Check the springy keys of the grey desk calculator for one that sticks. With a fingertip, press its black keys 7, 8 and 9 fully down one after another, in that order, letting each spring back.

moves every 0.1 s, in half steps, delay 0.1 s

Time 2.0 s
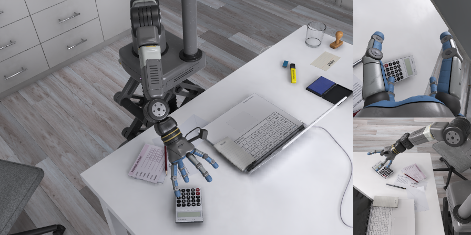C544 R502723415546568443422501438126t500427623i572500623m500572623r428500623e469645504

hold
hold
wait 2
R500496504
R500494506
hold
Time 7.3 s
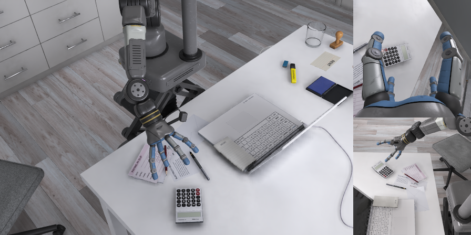C544 R487710422545569443421500439126t500427623i572500623m500572623r427500623e462633511

hold
hold
hold
hold
hold
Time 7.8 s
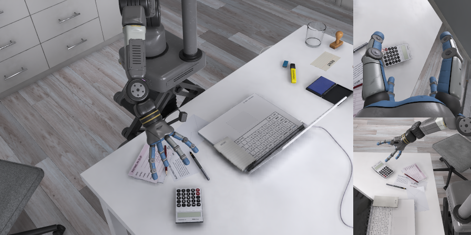C544 R487710422545569443421500439126t500427623i572500623m500572623r427500623e462633511

hold
hold
hold
hold
hold
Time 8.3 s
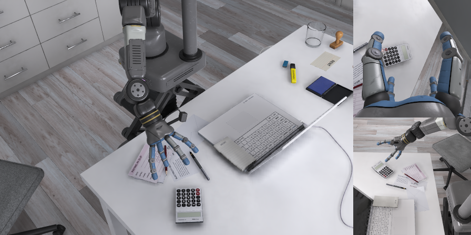C544 R487710422545569443421500439126t500427623i572500623m500572623r427500623e462633511

done
